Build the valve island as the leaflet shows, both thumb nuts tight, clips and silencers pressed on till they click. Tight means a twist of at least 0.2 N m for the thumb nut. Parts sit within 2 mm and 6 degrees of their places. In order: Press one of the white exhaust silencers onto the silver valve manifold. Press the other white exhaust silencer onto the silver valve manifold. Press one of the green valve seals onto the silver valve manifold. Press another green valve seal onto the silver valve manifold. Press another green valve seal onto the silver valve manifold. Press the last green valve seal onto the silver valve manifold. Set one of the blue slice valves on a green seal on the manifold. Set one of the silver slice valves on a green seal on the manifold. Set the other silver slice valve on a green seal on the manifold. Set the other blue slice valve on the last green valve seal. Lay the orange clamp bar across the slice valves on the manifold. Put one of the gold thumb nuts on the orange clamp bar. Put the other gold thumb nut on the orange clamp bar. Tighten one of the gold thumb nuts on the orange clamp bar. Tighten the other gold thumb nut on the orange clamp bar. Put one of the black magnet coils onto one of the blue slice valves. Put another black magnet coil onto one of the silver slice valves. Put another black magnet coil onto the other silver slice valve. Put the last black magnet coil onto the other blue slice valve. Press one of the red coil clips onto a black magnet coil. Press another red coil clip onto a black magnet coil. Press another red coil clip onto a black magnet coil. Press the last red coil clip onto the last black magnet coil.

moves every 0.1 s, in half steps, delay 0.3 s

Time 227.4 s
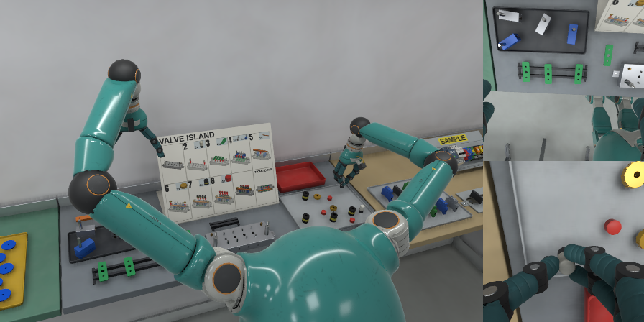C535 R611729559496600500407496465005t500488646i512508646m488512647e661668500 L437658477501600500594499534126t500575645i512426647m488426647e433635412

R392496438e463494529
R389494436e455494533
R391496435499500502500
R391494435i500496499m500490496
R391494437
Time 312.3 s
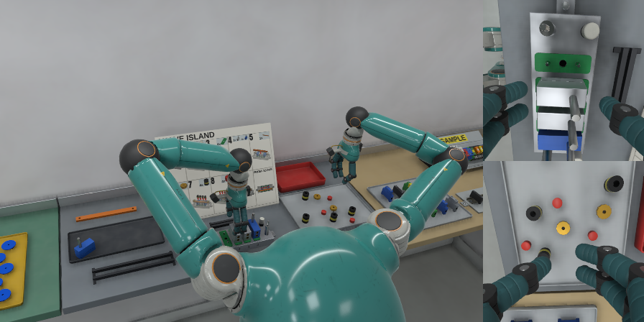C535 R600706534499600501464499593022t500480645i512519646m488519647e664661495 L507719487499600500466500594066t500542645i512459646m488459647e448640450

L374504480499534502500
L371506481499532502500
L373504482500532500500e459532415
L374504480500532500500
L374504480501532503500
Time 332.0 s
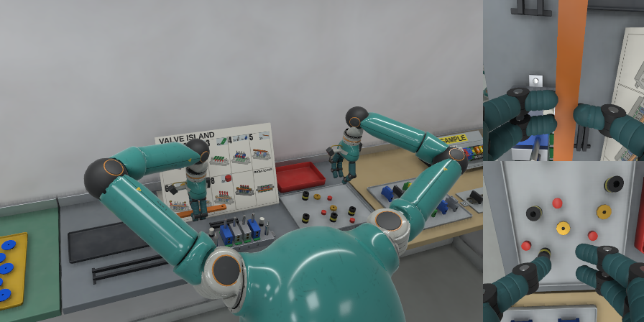C535 R600706534499600501464499593022t500480645i512519646m488519647e664661495 L481715487500600501465499594012t500517629i512487630m488487630e434641430

L600512491
L577538493
L542546496
L516538499
L503522499
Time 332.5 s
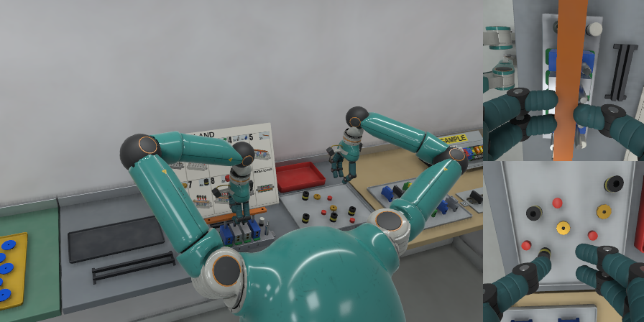C535 R600706534499600501464499593022t500480645i512519646m488519647e664661495 L511716485500600500465499594012t500517629i512487630m488487630e450634446

L500508500
Lm500515491
hold
hold
L498502499
L498506499
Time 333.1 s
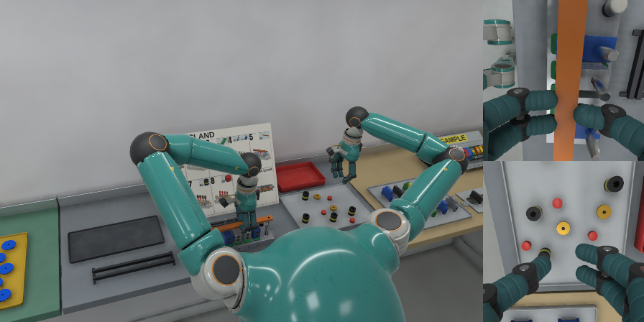C535 R600706534499600501464499593022t500480645i512519646m488519647e664661495 L515722485500600500465500594012t500517629i512487630m488487630e454636453

L500510500
L500512500
L500514500
L500516500
L500518500
L500516500
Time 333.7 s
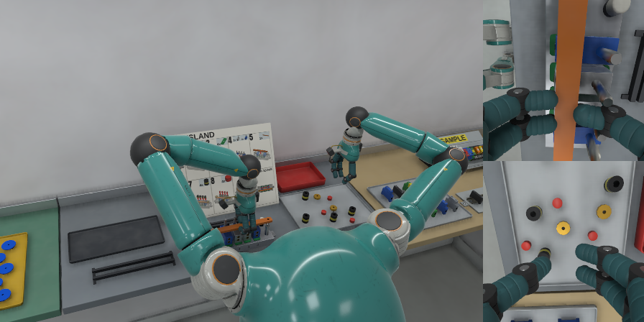C535 R600706534499600501464499593022t500480645i512519646m488519647e664661495 L515725485500600501465500594012t500517629i512487630m488487630e454637453

L500512500
L500508500
L500504500
hold
hold
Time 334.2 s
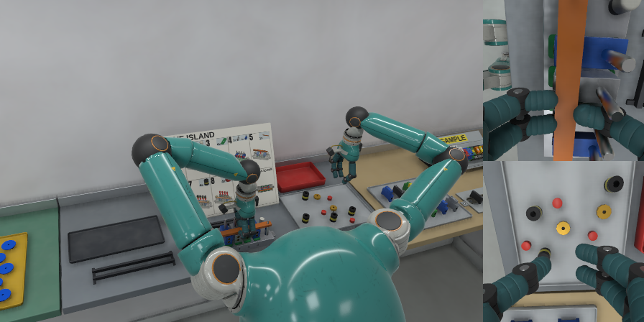C535 R600706534499600501464499593022t500480645i512519646m488519647e664661495 L515729485500600500465500594012t500517629i512487630m488487630e454639455

R500516500t500494500i500505500m500506500 Lt500490495i500509495m500509495
R499534497 L500498500t500499500i500501500m500501500
R499554497502500501500 Lt500501500i500499500m500499500
R499568497i500502500 L500498500t500503500i500497500m500497500
R500574496 Lt500503499i500496499m500496499
R499568497502500501500 Lt500503499
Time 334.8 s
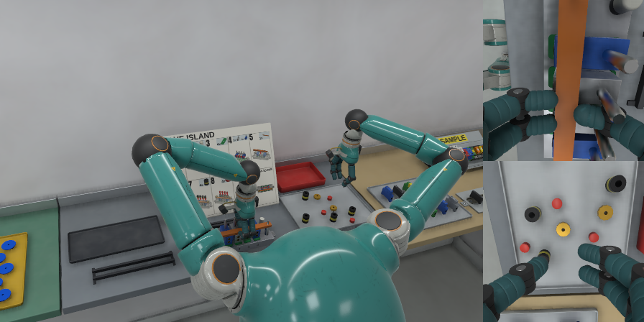C535 R600710534499600501464499593030t500476645i512522646m488523647e664662495 L515729485500600500465500594013t500517629i512487630m488487630e454639455

R499552497 Lt500501500i500497500m500497500
R499534497 L500496500
R500516500 L500482500t500499501i500498501m500498501
R500506500 L500462500t500499500
L496438498t500499500i500499500m500499500e494472471
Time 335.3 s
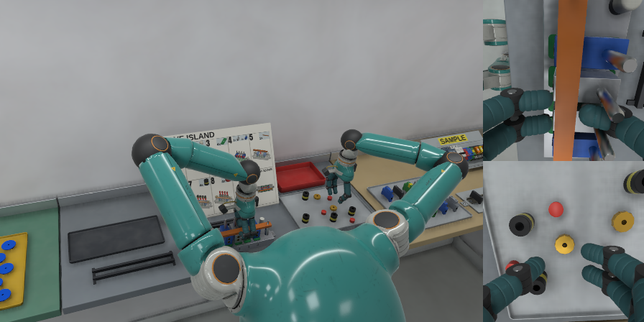C535 R600727533499600502464497593033t500474645i512524646m488525647e666665495 L515729485500600501465500594022t500521629i512483630m488483630e454639455

L490422497e490468462
L468422489e469480449
L442432478e441506439
L411460467e422528428
L392486460e418534413
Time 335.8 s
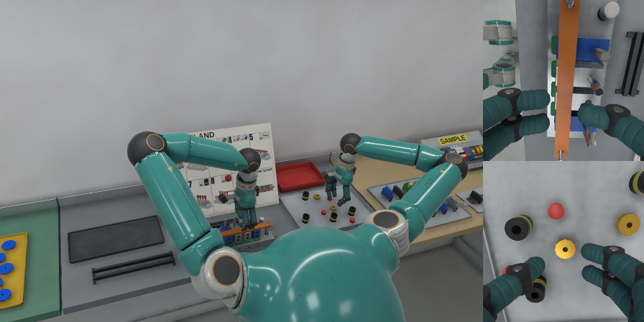C535 R600730533498600502464497593033t500474645i512524646m488525647e666666495 L514716484501600501465499594022t500520629i512481631m488481631e452634449

L383498456e424536400
L383500456
L383500456
L383502458
L383500458
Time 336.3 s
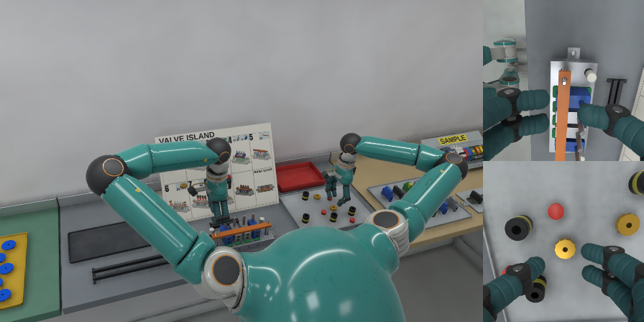C535 R599730533498600502464497593033t500474645i512524646m488525647e666666495 L490707475501600501465499594022t500520629i512481630m488481630e433640427

L386500459
L394500461
L408500466
L430500474
L454500484
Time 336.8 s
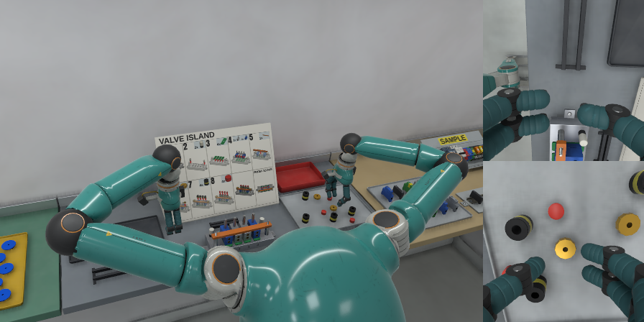C535 R600730533498600502464497593033t500474645i512524646m488525647e666666495 L459707463501600501465500594022t500520629i512481630m488481630e422655398

L477500493
L494500499499500502500
hold
hold
R502512501
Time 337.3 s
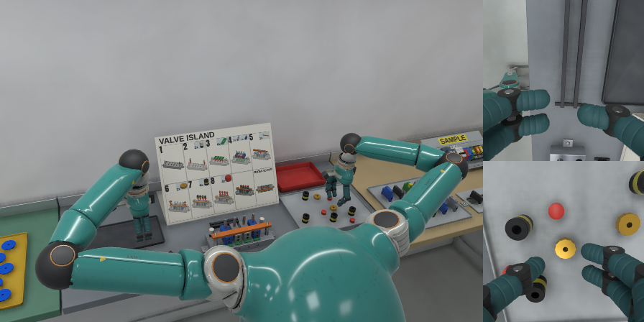C535 R600730533498600502464497593033t500474645i512524646m488525647e666666495 L443707457501600501465500594022t500520629i512481630m488481630e421661386

R502526501
R502534501
R500534500
R500530500
R500524500
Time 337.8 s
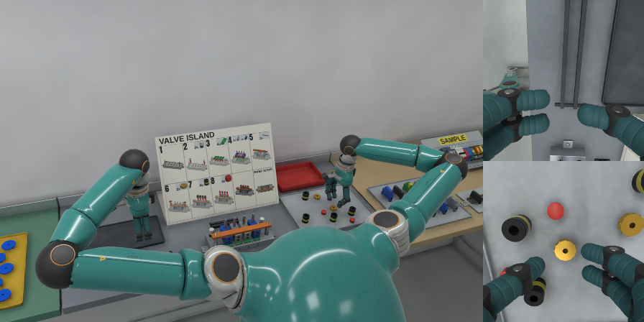C535 R600732534498600502464497593033t500474645i512524646m488525647e666666495 L443707457500600500465500594022t500520629i512481630m488481630e421661386

R500512500
hold
hold
R500502500t500504500i500495500m500495500
R500504500
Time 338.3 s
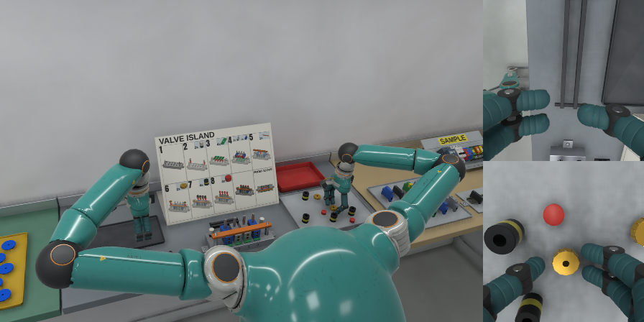C535 R600739534498600502464497593033t500474645i512524646m488525647e666668496 L443707457500600500465500594022t500520629i512481630m488481630e421661386

Rt500504500i500495500m500495500
Rt500504500i500495500m500495500
Rt500504500i500495500m500495500
Rt500504501i500495500m500495500
Rt500499500i500499500m500499500
R500498500t500505498i500496498m500495498
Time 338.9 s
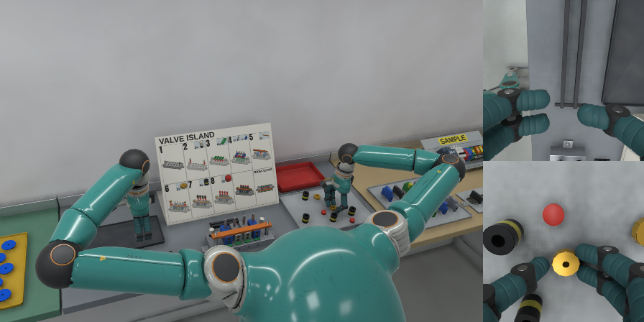C535 R600740534498600502464497593023t500479645i512519647m488519647e666668496 L443707457500600500465500594022t500520629i512481630m488481630e421661386

R500484500t500512495i500492496m500491496
R500468500t500516493i500489495m500488495
R500464500t500515494i500490496
R500470500i500489496
R500482500
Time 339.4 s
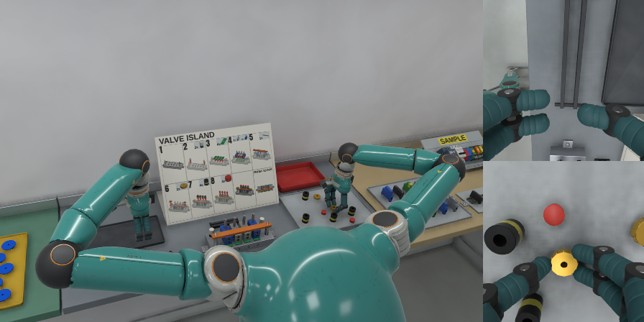C535 R600738534498600502464497593018t500481645i512515646m488516646e666668496 L443707457500600500465500594022t500520629i512481630m488481630e421661386

hold
hold
hold
R482496491e493490505
R461490479e483492516
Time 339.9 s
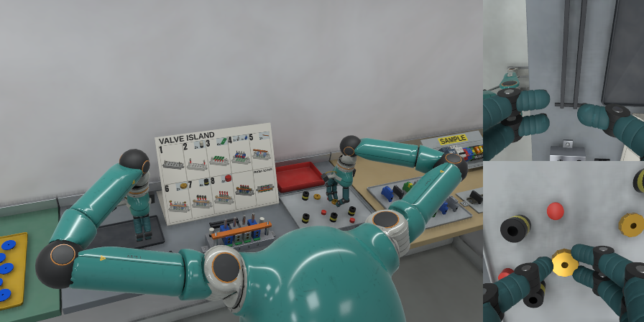C535 R600732534498600502464497593016t500482644i512515646m488516646e666666495 L443707457500600500465500594022t500520629i512481630m488481630e421661386

R433482465e469496531
R411478454
R399474448499500502500
R391470444
R390470443
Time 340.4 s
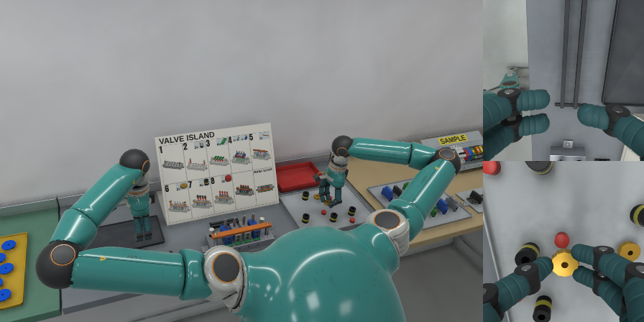C535 R589729528498600502464497593016t500482644i512515646m488516646e662665499 L443707457500600500465500594022t500520629i512481630m488481630e421661387

R391470442e397486552
R391472442e388480543
R388470442e379476534
R390472443497500501500e378482525
R391470442e378482513
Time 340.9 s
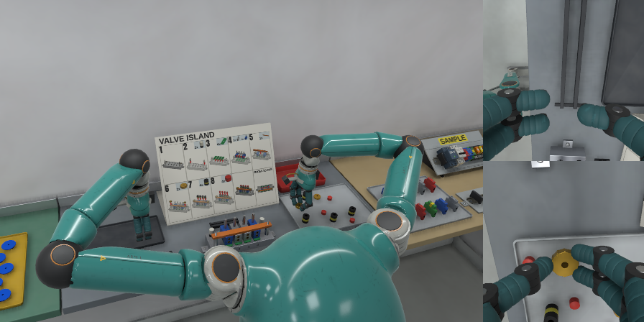C535 R560721512498600502464497593016t500482644i512515646m488516646e640664514 L443707457500600500465500594022t500520629i512481630m488481630e421661387

R391472442e377480502
R388470442e378474489
R388470442
R391472442499500502500
R389472441
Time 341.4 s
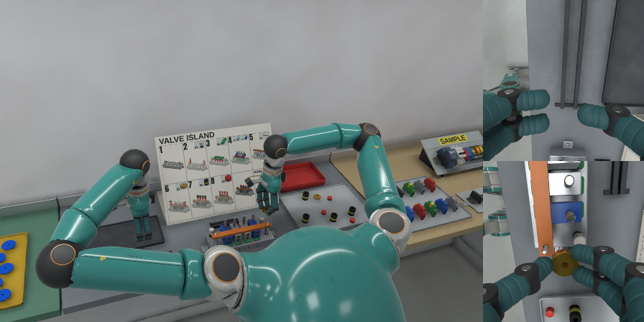C535 R530714496498600501464499593016t500482644i512515646m488516646e606658519 L443707457500600500465500594022t500520629i512481630m488481630e421661387

R393480445499500502500
R413512455
R436542466e438514472
R466552483
R489542495
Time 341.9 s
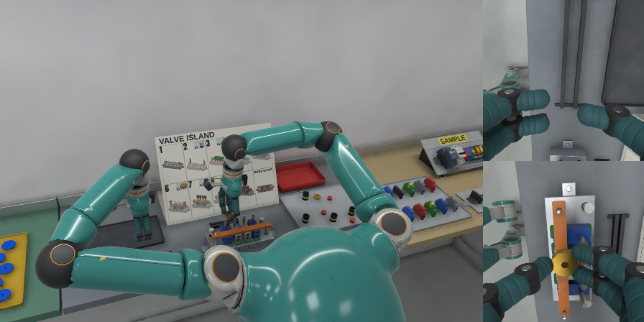C535 R501707480498600500465499593016t500482644i512515646m488516646e574653510 L443707457500600500465500594022t500520629i512481630m488481630e421661387

R500524500499500502500
R500508500
hold
hold
R500504500501500503500
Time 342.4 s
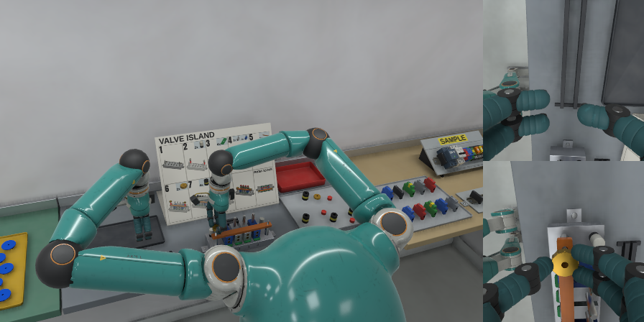C535 R494717476497600500465499594016t500482644i512515646m488516646e565658507 L443707457500600500465500594022t500520629i512481630m488481630e421661386

R500508500
R502510501
R500510500502500501500
R500512500
R500514500
R500510500
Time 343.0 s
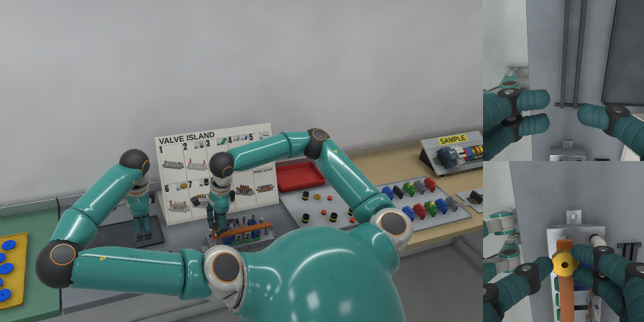C535 R494719476496600500465499593016t500482644i512515646m488516646e565658507 L443707457500600500465500594022t500520629i512481630m488481630e421661386

R500504500
hold
hold
hold
R500498500t500511496i500492498m500492498
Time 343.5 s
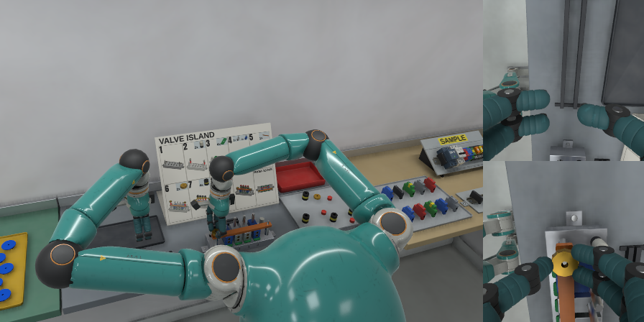C535 R494722476496600501465498593016t500482644i512515646m488515646e565660508 L443707457501600500465500594022t500520629i512481630m488481630e421661386

Rt500504499i500497499m500497499
Rt500499500i500501500m500501500
R500498500t500498500i500502500m500502500
Rt500497500i500503500m500503500
R500496500t500496500i500504500m500504500
R502480501t500495500i500506500m500506500
R504462504t500497500
R521446517
R539442530500494500500i500502500m500502500
R548462537500466500500
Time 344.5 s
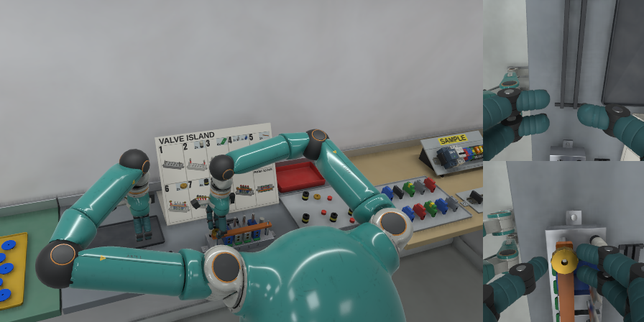C535 R494720476496600501465498593028t500476645i512521646m488521646e565659507 L443707457500600500465500594022t500520629i512481630m488481630e421661386

R555490543501436498500e555508529
R569510554499424497500e573524538
R587518568499422497500e595530542
R595522574501422498500
R597520575501420498500
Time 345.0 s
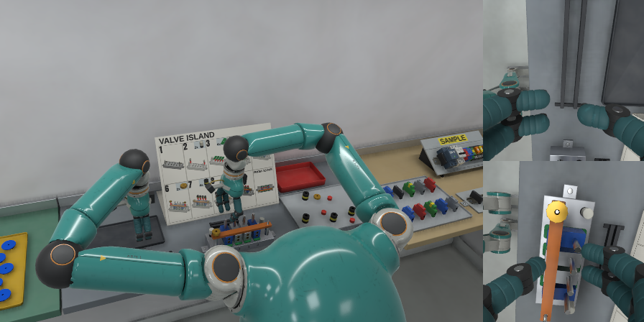C535 R504709484495600500443497582032t500475645i512524646m488524646e577656512 L443707457501600500465500594022t500520629i512481630m488481630e421661386

R597524575499420497500
R595522574501422498500
R595520574501422498500
R597520575501420498500e599520493
R595522574501420498500e596518487
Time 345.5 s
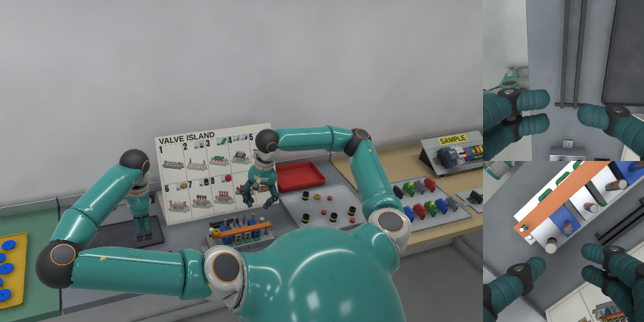C535 R529714504497600498403498523033t500475645i512524646m488524646e604665521 L443707457501600500465500594022t500520629i512481630m488481630e421661386

R595522574502420501500e588514481
R595520574502422501500
R595520574502422501500
R595520574500420500500
R593520573500422500500
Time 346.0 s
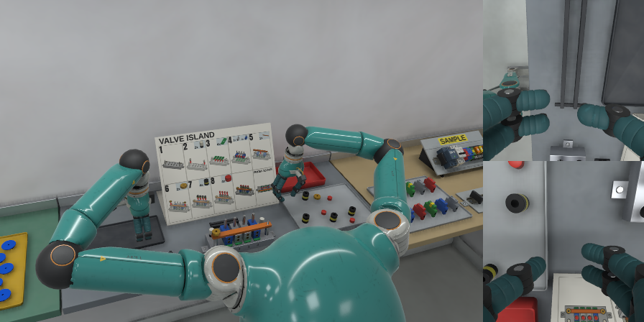C535 R555720525499600498413498451033t500475645i512524646m488524646e630671519 L443707457501600500465500594022t500520629i512481630m488481630e421661386

R584518566502428501500
R571518555502436501500
R547520536502458501500
R522522518502482501500
R508514506
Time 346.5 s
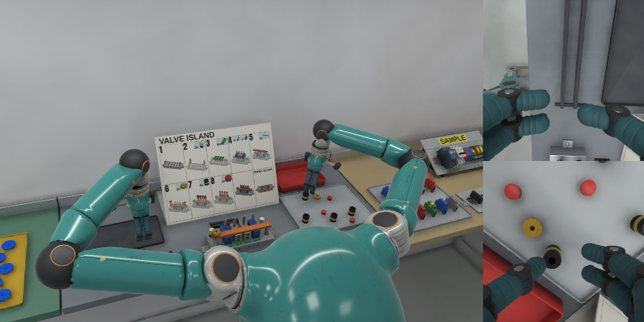C535 R580726544498600499465498406033t500475645i512524646m488524646e648675512 L443707457501600500465500594022t500520629i512481630m488481630e421661387

R502504501501500498500
hold
hold
R500512500e504496497
R500526500
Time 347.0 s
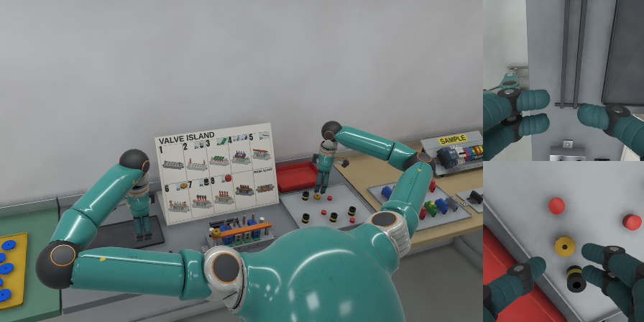C535 R587730550498600499484499401033t500475645i512524646m488524646e651676510 L443707457501600500465500594022t500520629i512481630m488481630e421661387

R502534501500498500500
R502536501
R500532500
R499524497
R501512498
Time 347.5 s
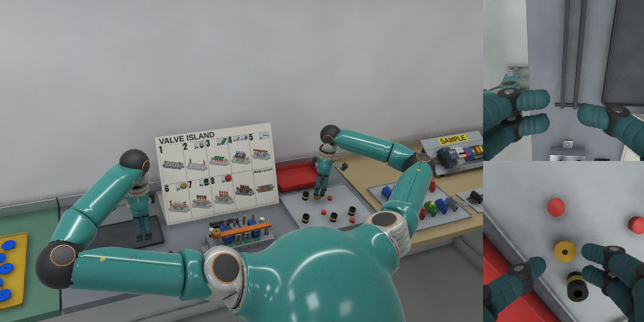C535 R587734550499600499484499401033t500475645i512524646m488524646e651677510 L443707457500600500465500594022t500520629i512481630m488481630e421661387

R500504500
hold
hold
R500502500t500503500i500496500m500496500
Rt500504500i500495500m500495500
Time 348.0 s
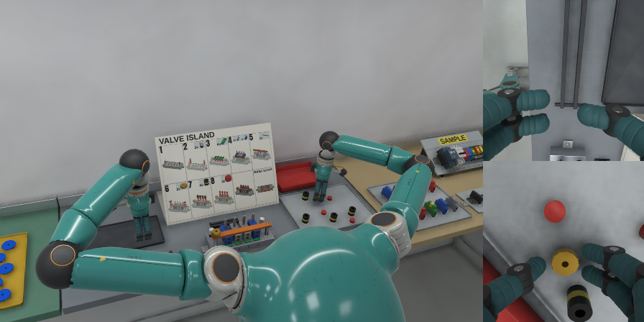C535 R587739550499600499485499401033t500475645i512524646m488524646e652679510 L443707457500600500465500594022t500520629i512481630m488481630e421661387

hold
Rt500504500i500495500m500495500
Rt500504500i500495500m500495500
Ri500495500m500495500
Rt500499500i500495500m500499500
R500498500t500503499i500498499m500498499
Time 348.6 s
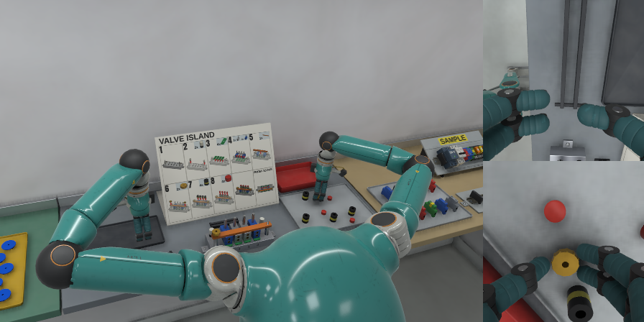C535 R587740550499600499485499401023t500479645i512519646m488519646e652679510 L443707457500600500465500594022t500520629i512481630m488481630e421661387

R500484500t500509497i500494498m500493498
R500468500t500516494i500491496m500489496
R500464500t500516494i500489496m500489496
R500470500i500488495m500488495
R499482502
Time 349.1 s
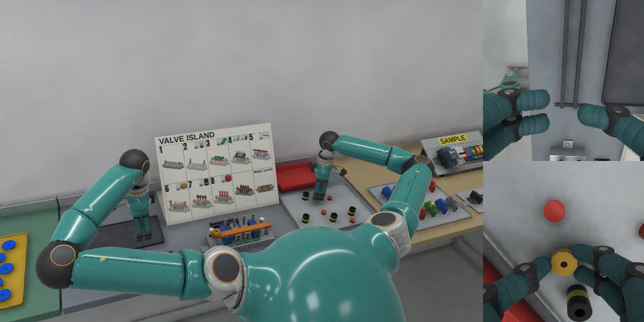C535 R587738550499600499485499401018t500481645i512516647m488516646e652679510 L443707457500600500465500594022t500520629i512481630m488481630e421661387

hold
Rm500488496
hold
hold
Lt500506506i500494506m500494506
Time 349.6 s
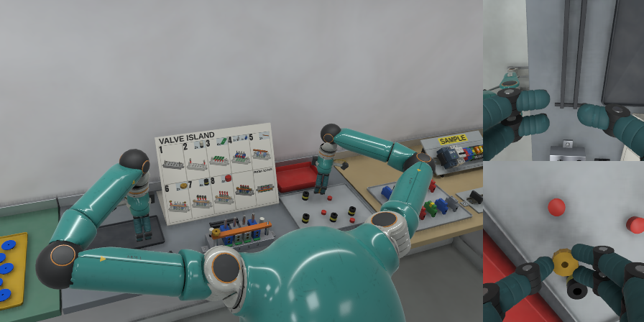C535 R587732550499600499485499401016t500483645i512515646m488516646e651677510 L443707457500600500465500594022t500520629i512481630m488481630e421661387

Lt500521515i500477516m500477516
Lt500541517i500458517m500458517
Lt500545509i500454508m500454508
Lt500530502
Lt500516497i500485497m500485497
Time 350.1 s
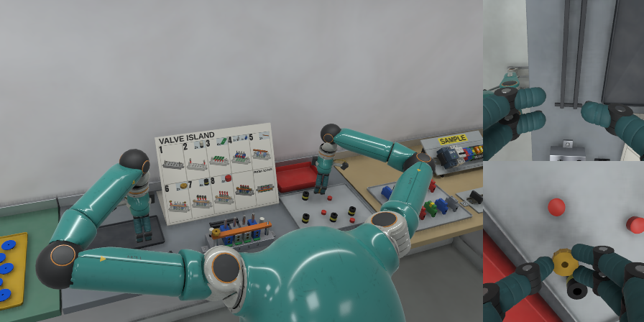C535 R587732550499600499485499401016t500483645i512515646m488516646e651677510 L443707457500600500465500594038t500528637i512473639m488473639e421661387

Li500495499m500495499
hold
Lt500502500
R499500497500498500500 L502500501500498500500t500496500i500505500m500504500
R489496486500488500500 L518502509500488500500t500487500i500512500m500512500
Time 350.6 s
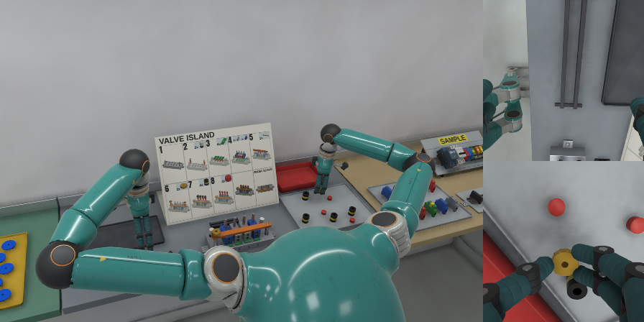C535 R587732550499600499485499401016t500483645i512515646m488516646e651677510 L443707457500600500465500594126t500573646i512427647m488427647e421661387

R474492472500476500500 L539502517500476500500i500511500m500511500
R454486453500460500500 L565504526500458500500t500490499i500511499m500510499
R440480437500446500500e475492514 L586508534500444500500t500493500i500511500m500511500e506460565
R430476425500434500500e463492520 L601510539500434500500t500495500i500511500m500511500e513448582
R424476418498428499500e452496525 L610508543502428501500t500495500i500512500m500512500e522444596
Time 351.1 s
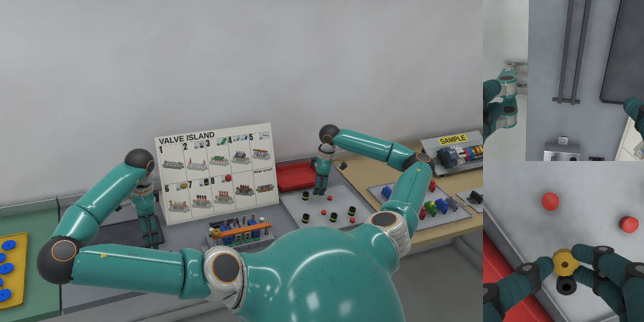C535 R584731546499600499494499400016t500483645i512515646m488516646e651677511 L447707459500600500457500590110t500564646i512437647m488437647e421660390

R422476415498426499500e441498529 L615510543501426498500t500494500i500511500m500511500e534446604
R421474416500428500500e432496529 L612508544501426498500t500493500i500511500m500511500
R421474416499428502500e424496527 L603508540501432498500t500492500i500512500m500512500
R420474414499426502500e416498525 L590508535501440498500t500491500i500512500m500512500
R422476415500426500500e403494521 L558512522501460498500t500491500i500512500m500512500
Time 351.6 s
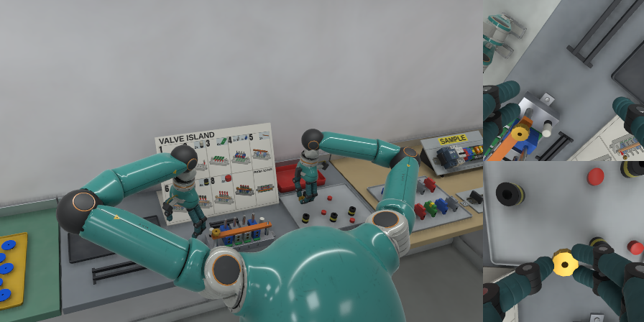C535 R565725526500600499552499415016t500483645i512515646m488516646e639675516 L474709470499600500413499549084t500554646i512454647m488453647e426646413

R423476417500428500500e401492516 L529516510501480498500t500491500i500512500m500512500
R426476423499434502500e403492508 L509510504t500489500i500506500m500510500
R439482434499444502500e417492501 Lt500488500i500506500m500506500
R461496456500464500500 Lt500488500m500504500
R481508480500482500500 L500500500t500498500i500502500
